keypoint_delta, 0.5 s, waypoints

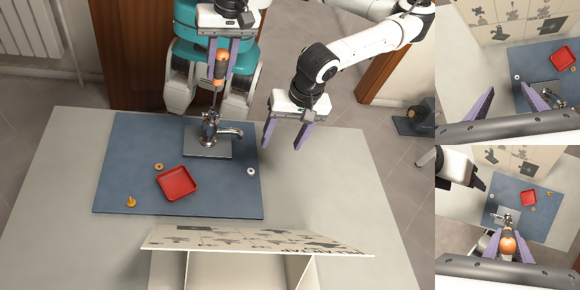R 67 512 604, 0 100 0, -99 0 -16, 32. L 243 630 496, 0 100 0, -100 0 -1, 76. Base. Camera 811, 10 79 60, 99 -12 0

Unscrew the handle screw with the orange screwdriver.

R500495500464500504535500495 L500500500
